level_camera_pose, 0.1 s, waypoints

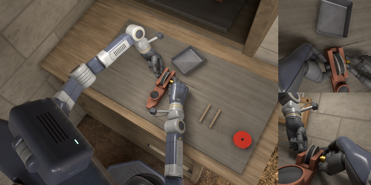R -6 1104 580, -16 60 79, 41 -69 60, 12, tips 15 27 124, 15 65 126, 6 44 65, -9 40 58, -22 41 52. L -65 1105 629, 14 55 -82, -38 -74 -56, 15, tips 15 -26 124, 16 -66 126, 6 -44 64, -10 -41 57, -22 -42 51. Base. Camera 1165, -13 89 43, 99 14 0
R499776395484560579541431560012t500500500i500500500m500500500r500500500l500500500 L484776407514555418462426444015t500500500i500500500m500500500r500500500l500500500 B500500500

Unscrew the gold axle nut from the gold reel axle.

R499776395482563576543436564017t500496500i500502500l501500500 L484776407516560421460431440019t500504500i500497500
